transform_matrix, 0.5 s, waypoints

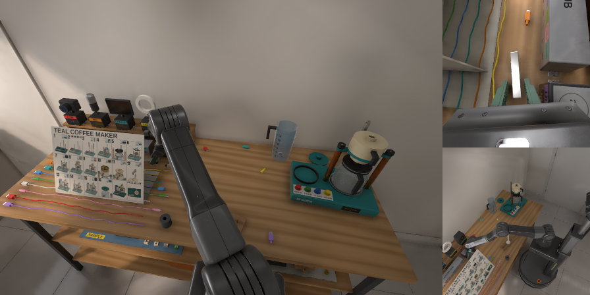R 654 484 24, -8 52 -85, 99 15 0, 32. Base. Camera -83 15 780, 76 11 -64, 15 -99 0
matrix: -0.130 0.988 -0.077 0.654 0.838 0.151 0.524 0.484 0.529 0.004 -0.848 0.024; gripper: 0.032
base: 0.000 0.000 0.000

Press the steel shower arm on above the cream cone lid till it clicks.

matrix: -0.131 0.988 -0.076 0.654 0.838 0.151 0.524 0.484 0.529 0.004 -0.848 0.026; gripper: 0.000
